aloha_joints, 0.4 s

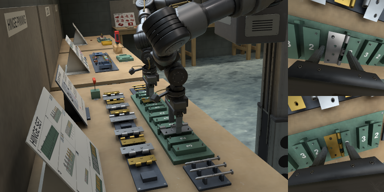R joints 84 16 -124 102 -64 -15 -17, 448 -182 52, 3 -13 -99, 23 -96 13, 59. L joints 76 32 -118 122 -56 -29 6, 356 188 51, 3 -12 -99, 23 -96 13, 73. Torso joints 925. Base. Camera 439 1233 514, 3 -95 -31, -100 -1 -6
[1.329, 0.558, -2.066, 2.125, -0.981, -0.511, 0.105, 0.66, 1.466, 0.276, -2.159, 1.779, -1.112, -0.259, -0.305, 0.54, 0.925, 0.000, 0.000, 0.000]

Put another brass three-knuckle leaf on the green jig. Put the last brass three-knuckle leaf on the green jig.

[1.425, 0.575, -2.038, 1.930, -0.982, -0.292, -0.053, 0.56, 1.508, 0.288, -2.145, 1.489, -1.072, -0.070, -0.583, 0.57, 0.925, 0.000, 0.000, 0.000]
